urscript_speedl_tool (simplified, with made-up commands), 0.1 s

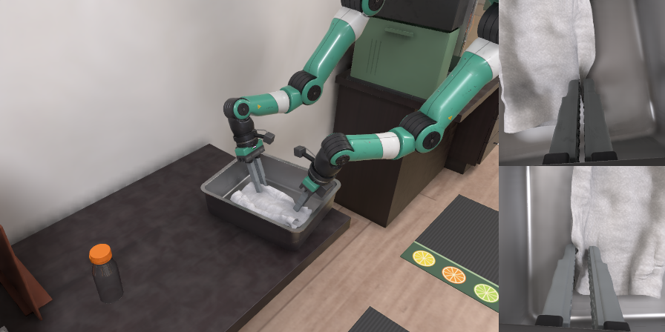R 38 761 1007, 29 93 -24, -64 0 -77, 13. L 141 761 918, -28 93 25, 66 0 76, 3. Base. Camera 1524, 0 56 83, 100 0 0

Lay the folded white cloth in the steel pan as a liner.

right: speedl(in_tool([0.005, 0.000, -0.013, 0.00, 0.00, 0.00]), a=5)
right: rq_move(210)
left: speedl(in_tool([0.005, 0.000, -0.011, 0.00, 0.00, 0.00]), a=5)
left: rq_move(209)
set_base([0.000, 0.000, 0.00])
